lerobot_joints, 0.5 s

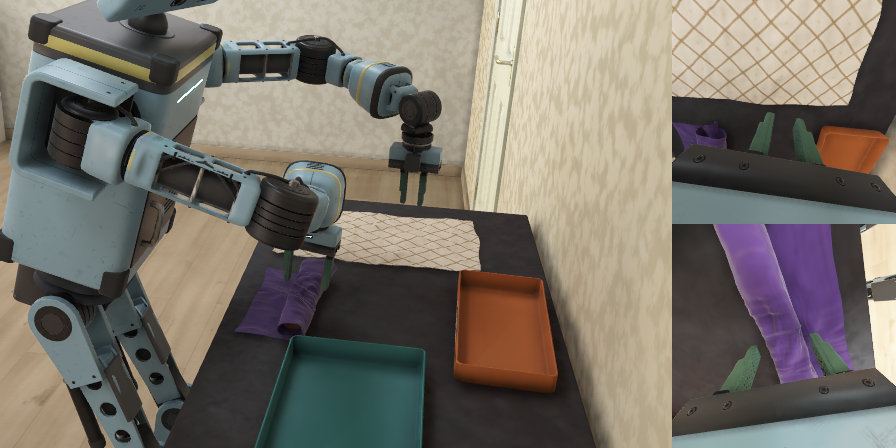R joints 89 8 -100 97 76 -80 11, 354 34 63, -7 1 -100, -98 17 7, 70. L joints 104 41 -99 80 91 -80 -60, 554 282 162, 0 0 -100, 99 -16 1, 28. Torso joints 487. Base. Camera 536 -1443 827, -8 92 -39, 99 11 5
{"right_j1.pos": 88.8, "right_j2.pos": 8.1, "right_j3.pos": -99.8, "right_j4.pos": 96.9, "right_j5.pos": 76.3, "right_j6.pos": -79.8, "right_j7.pos": 10.7, "right_grip.pos": 64, "left_j1.pos": 104.3, "left_j2.pos": 41.5, "left_j3.pos": -99.3, "left_j4.pos": 80.4, "left_j5.pos": 91.3, "left_j6.pos": -80.0, "left_j7.pos": -60.3, "left_grip.pos": 25, "t1.pos": 486.6, "forward.pos": 0.0, "left.pos": 0.0, "turn_left.pos": 0.0}

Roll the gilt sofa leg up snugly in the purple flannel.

{"right_j1.pos": 81.0, "right_j2.pos": 5.7, "right_j3.pos": -93.8, "right_j4.pos": 73.7, "right_j5.pos": 98.3, "right_j6.pos": -83.8, "right_j7.pos": -14.1, "right_grip.pos": 27, "left_j1.pos": 104.1, "left_j2.pos": 41.4, "left_j3.pos": -99.3, "left_j4.pos": 80.3, "left_j5.pos": 91.3, "left_j6.pos": -79.9, "left_j7.pos": -60.4, "left_grip.pos": 25, "t1.pos": 487.1, "forward.pos": 0.0, "left.pos": 0.2, "turn_left.pos": 0.0}
